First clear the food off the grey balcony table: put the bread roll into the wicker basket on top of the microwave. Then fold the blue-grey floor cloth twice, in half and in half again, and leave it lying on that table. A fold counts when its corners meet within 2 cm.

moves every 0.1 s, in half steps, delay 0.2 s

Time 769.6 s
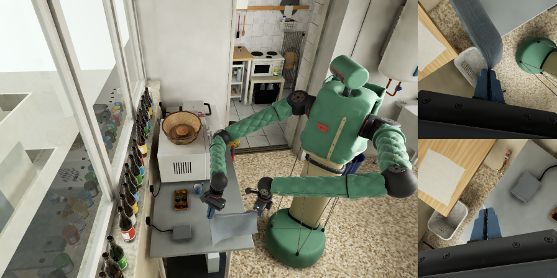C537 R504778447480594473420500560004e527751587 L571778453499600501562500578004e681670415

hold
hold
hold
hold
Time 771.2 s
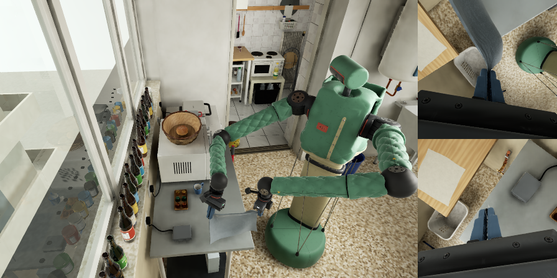C537 R504778447480594473420500560004e527751586 L571779453499600501562500578004e681670415

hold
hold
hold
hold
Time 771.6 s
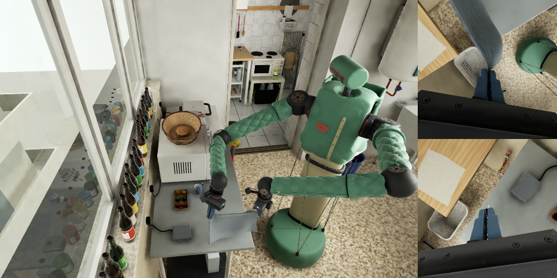C537 R504778447480594473420500560004e527751586 L571779453499600501562500578004e681670415

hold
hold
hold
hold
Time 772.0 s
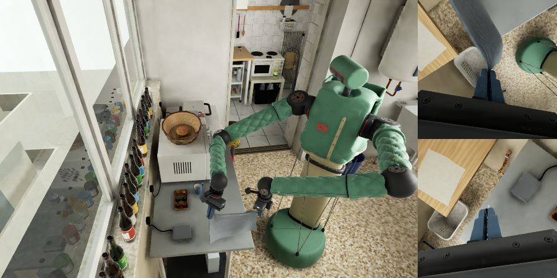C537 R504778447480594473420500560004e527751586 L571779453499600501562500578004e681670415

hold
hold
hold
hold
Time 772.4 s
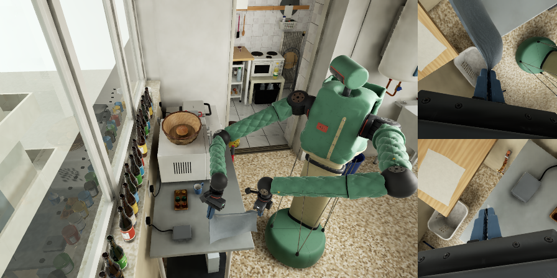C537 R504778447480594473420500560004e527751586 L571779453499600501562500578004e681670415

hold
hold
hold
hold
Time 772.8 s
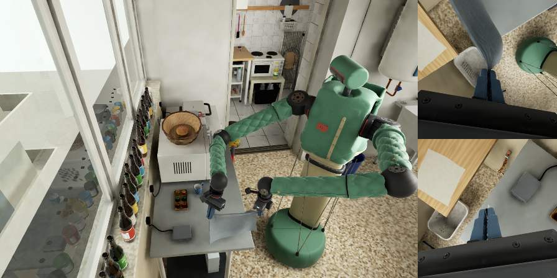C537 R504778447480594473420500560004e527751586 L571779453499600501562500578004e681670415

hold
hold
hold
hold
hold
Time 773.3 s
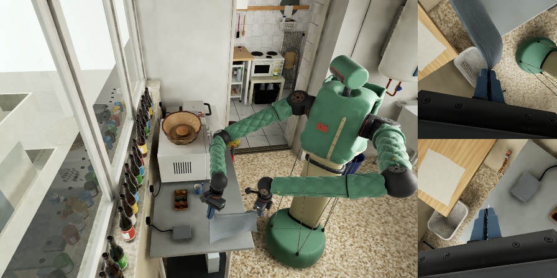C537 R504778447480594473420500560004e527751586 L571779453499600501562500578004e681670415

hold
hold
R500512514 L503518512
R498530531 L503538524
R496550549 L501560538
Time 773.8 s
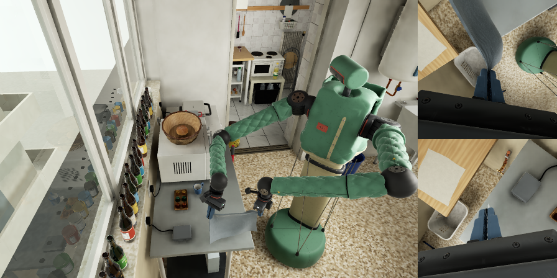C537 R504778448480594473420500560004e527751587 L571779453499600500562500578004e681671415

R495558557 L498568545e452552518
R496566563 L499572553e452550520
R494564567 L500570561e447554525
R495562569 L500566566e447556527
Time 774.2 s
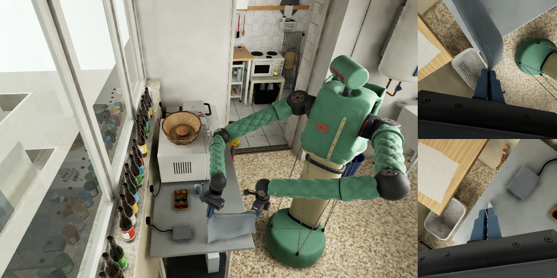C537 R503790457480594473420500559004e528755599 L570791460500600501562500579004e674678417

R495558569 L499562569e447556529
R495558571 L498560567e447558531
R495560569 L498562567e450554533
R494564563 L500568561
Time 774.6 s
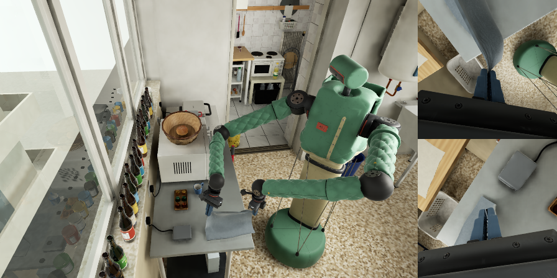C537 R502803471480594473420500560004e529758614 L569804473500600501562500578004e665685422

R495568553 L500572548
R499570522 L503574520
R501572494 L505574491e485564512
R503560475 L507564477e493552507
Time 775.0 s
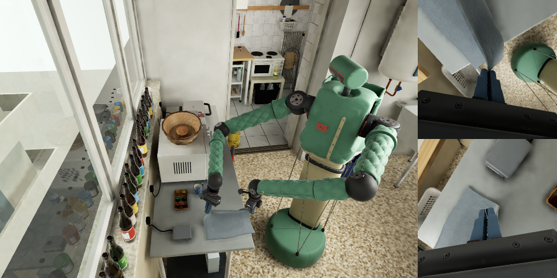C537 R501817483480594473420500560004e531761623 L567817484500600501562500578004e658695427

R503542477 L507544479
R502520488 L507524489
R502502498498500502500
hold
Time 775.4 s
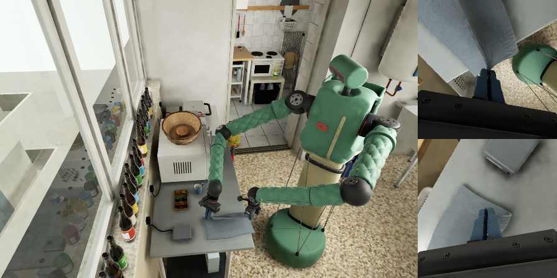C537 R501829478480594473420500560004e533765618 L568829480500600501562499578004e658701427

R499494504
hold
hold
R499498474 L504504487
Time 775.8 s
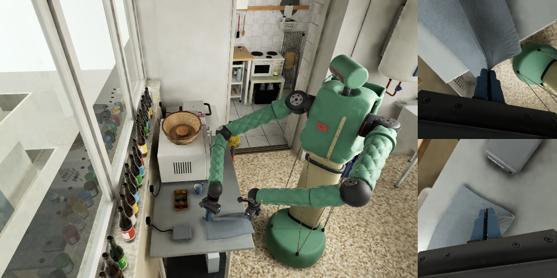C537 R501829479480594473420500560004e533765619 L568829480500600501562500578004e658701427

R498500450 L505508473
R498502424 L505514457
R495506412 L506520451
R496514420 L507526461
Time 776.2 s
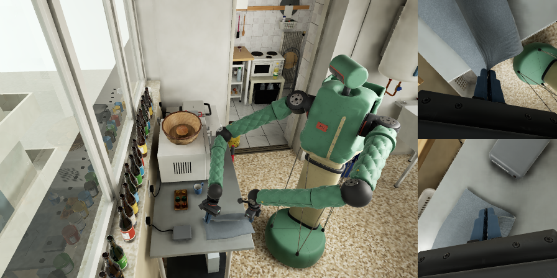C537 R501830472480594473420500560004e534767610 L568830476500600501562500578004e660702425

R497524442 L505530477
R496524466 L505526493e489528511
R496516484 L506518501e487526512
R497506494
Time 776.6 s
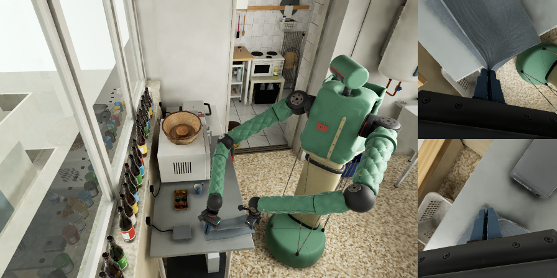C537 R501835457480594473420500560004e536770597 L568835469499600501562500579004e661706424

hold
L506500499
R498494500
hold
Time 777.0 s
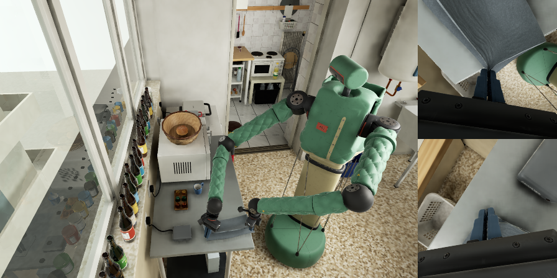C537 R501837456480594473420501559004e537771595 L568837469499600500562500579004e661706424

hold
hold
R496510497 L507518505
R495524493 L507532505
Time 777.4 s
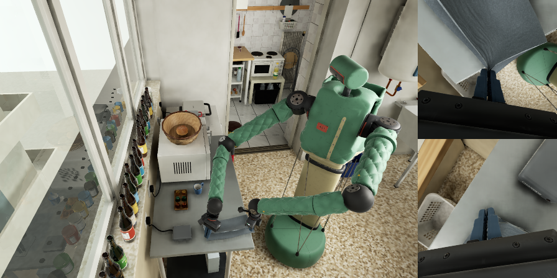C537 R501837456480594473420500560004e537771595 L568837468499600501562500579004e661706424

R497526492 L509534505
R498516496500500502535 L508522503500502500536
R498506498 L508512503
hold
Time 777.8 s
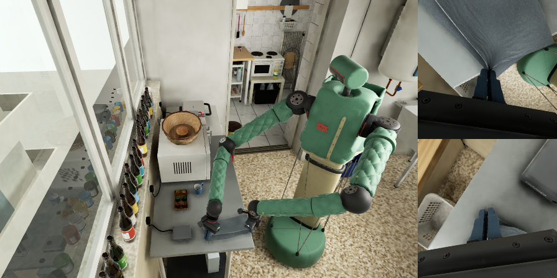C537 R500841454480594473420500560004e538773593 L568842469499600501562500578004e661710425

hold
R502492502 L502494502
R502474502 L502476500
R504452501498504500500 L501452496e496482501
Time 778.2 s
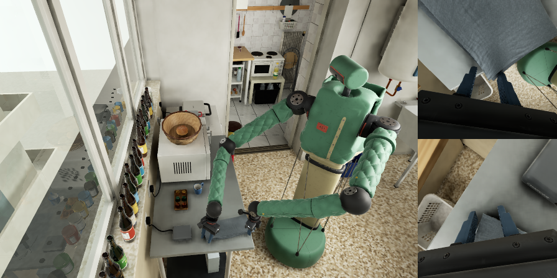C537 R500842454480594473420500560039e538773593 L569843469499600501562500578040e661711425

R510428503494522501500 L500428486e509464491
R521418505490544501500 L499414474502500504508e522462481
R550428516486558502500 L498418450507500507500e542474468
R584446526482568502510 L495424426509500511520
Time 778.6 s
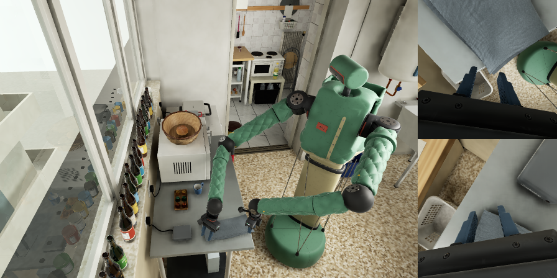C537 R501832455477593472426501567039e537771595 L568833467499600501562500578040e664702422

R607470533480570503500e539558519 L493440410509500511500
R613486536476568503519e550568516 L490450403509500511513
R614496538474568501500e558574513 L489458401509500511500
R612498538472566502510e564574508 L490458403509500511512
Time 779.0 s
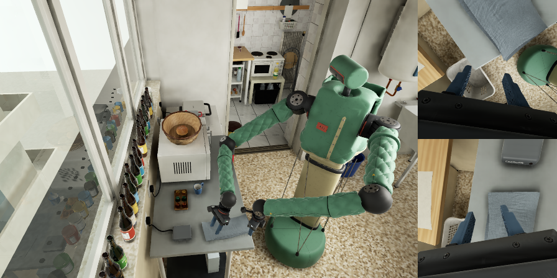C537 R517822460463589475465512593059e543780602 L566819452492599507563500578070e677698414

R616498538468566504500 L489456401510500513500
R613498536469564506510 L492458402510500513513
R615504536466564504500 L493462410509498511500e527528489
R615510536462562505500 L494466424509498511512
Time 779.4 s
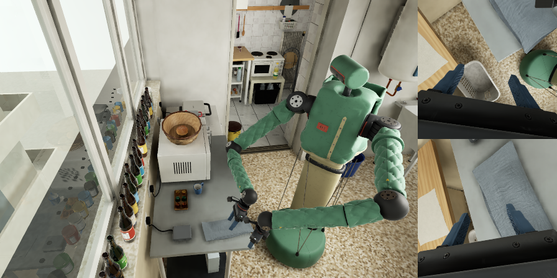C537 R540822468450583476509532594079e556795606 L564810431484598514563499578095e688701408

R614520538460562505500 L493472442510500513500
R609528536459560507500 L495480460507500511500
R597530532457558508500 L499488478505500507500
R582530528455556508500 L501494494
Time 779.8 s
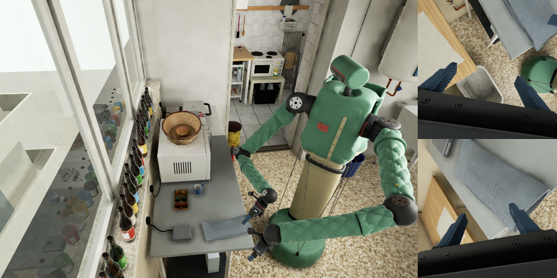C537 R562825476438576480546556569080e577811609 L562805416476595521562499578110e694704406

R559524523455554508500
R542520517455550510500
R523512509470532506500
hold
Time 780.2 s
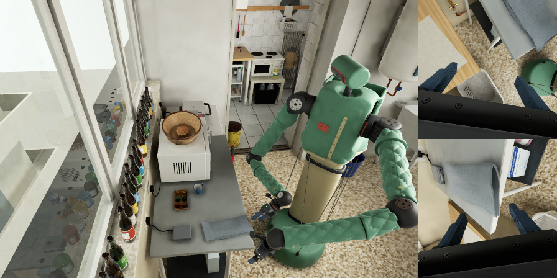C537 R577830481427567483562574526080e598822612 L562804414474594522562499578110e695705406

R500496500498502500500
hold
hold
hold
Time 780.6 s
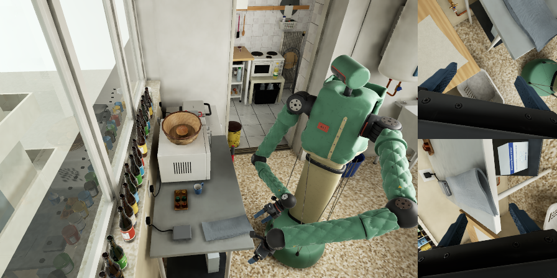C537 R579832482424564485562577513080e601824612 L562804414474594522562499578110e695705406

hold
R502498504 L501496504
R501498504 L501496506
hold
hold
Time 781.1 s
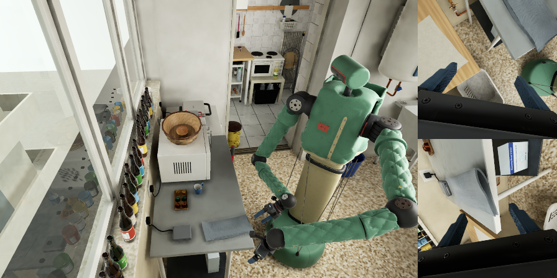C537 R579832482424564485562577513080e601824612 L562804415474594522562499578110e695705406

hold
R498510500
R494524499
R490540497
R483546494
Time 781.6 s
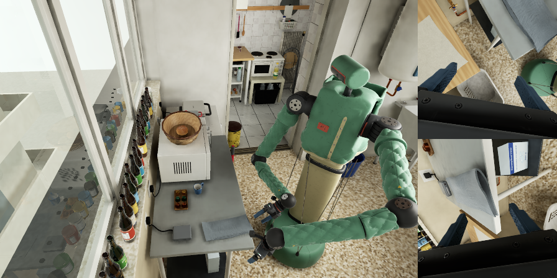C537 R579833482425564485562577513080e601824613 L562804415474594522562499578110e695705406

R471542492
R459532491
R457518491500498500500
R461504493 L500496502
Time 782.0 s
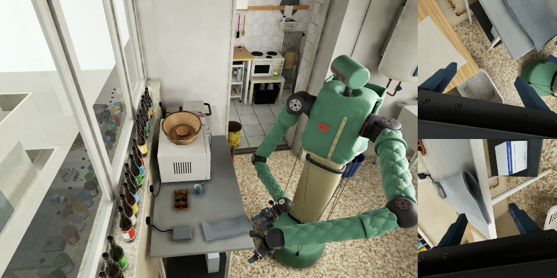C537 R574843480424564485562577513080e600823613 L562804415474594522562499578110e695705406

R471498496
R482496498500500498465
R492492499
R498490500500500500500
